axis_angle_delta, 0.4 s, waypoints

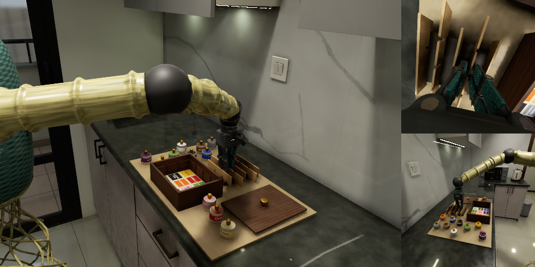R 863 7 61, 1 0 -100, -96 -28 -1, 16. Base. Camera 458 -1013 656, 26 88 -39, 96 -27 3

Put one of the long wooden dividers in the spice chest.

position: -0.1 0.1 -0.3; rotation: -0.29 -0.45 0.85 0.4; gripper: 1.7
base: 0.1 0.0 0.0
